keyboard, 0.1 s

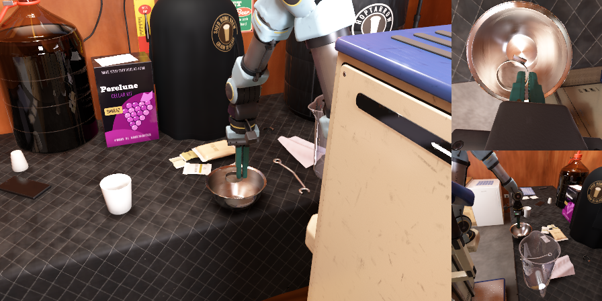R 37 605 947, -1 100 1, 99 1 12, 5. Camera 716, -1 49 87, 100 1 0

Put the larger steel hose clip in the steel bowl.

> f15 w3 x5
